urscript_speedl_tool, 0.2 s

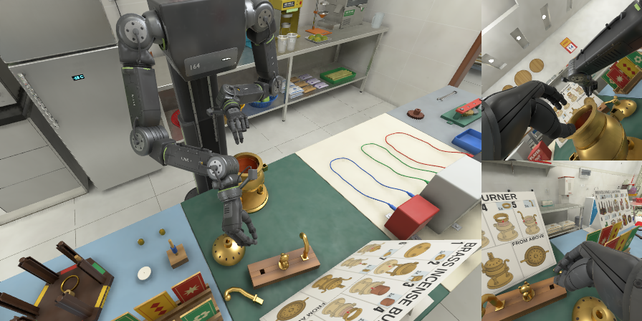R 14 561 291, 60 75 -27, -39 -2 -92, 1, tips 11 32 104, 18 48 105, 3 45 104, -8 34 56, -18 32 50. L -26 486 603, 21 73 -65, -16 69 71, 36, tips 13 -15 105, 20 -64 106, 5 -63 106, -8 -34 56, -18 -33 50. Base. Camera 705, -2 69 72, 100 4 0

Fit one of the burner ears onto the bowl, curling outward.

speedl(in_tool([0.032, -0.042, -0.090, 0.17, 0.17, -0.15]), a=5) # right
rq_move(205) # right
set_thumb([0.011, -0.041, 0.000]) # right
set_index([0.010, 0.040, 0.000]) # right
set_middle([0.010, 0.052, 0.003]) # right
set_ring([0.000, 0.000, 0.000]) # right
set_little([0.000, 0.000, 0.000]) # right
speedl(in_tool([-0.064, -0.062, 0.039, -0.10, 0.07, -0.30]), a=5) # left
rq_move(170) # left
set_thumb([-0.003, -0.043, -0.007]) # left
set_index([0.004, 0.026, -0.005]) # left
set_middle([0.003, 0.022, -0.007]) # left
set_ring([0.002, 0.000, -0.006]) # left
set_little([-0.001, 0.000, -0.006]) # left
set_base([0.000, 0.000, 0.00])
